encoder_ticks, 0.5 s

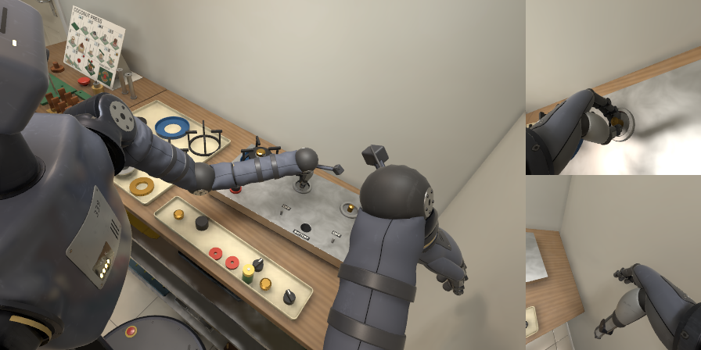R joints 85 18 -57 90 50 -103 55, 608 -59 432, 0 0 -100, 100 0 0, 96, tips 15 -12 123, 21 106 124, 4 106 125, -13 107 122, -28 104 102. L joints 29 20 -1 75 -15 -90 66, 583 461 84, 0 0 -100, -27 -96 0, 9, tips 15 -35 124, 24 -59 125, 6 -59 125, -10 -40 61, -21 -40 55. Torso joints 822. Base. Camera 323 -285 871, 10 70 -71, 99 -6 9
3017,2258,1402,3072,2611,871,2670,96,15,-12,123,21,106,124,4,106,125,-13,107,122,-28,104,102,2373,2279,2031,2906,1875,1024,2797,9,15,-35,124,24,-59,125,6,-59,125,-10,-40,61,-21,-40,55,822,0,0,2048

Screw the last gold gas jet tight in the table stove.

3016,2258,1401,3071,2611,873,2669,96,15,-12,123,21,106,124,4,106,125,-13,107,122,-28,104,102,2256,2456,2029,2985,2349,1306,2214,0,16,-58,115,22,-48,121,6,-49,121,-10,-41,57,-22,-41,51,823,0,0,2048
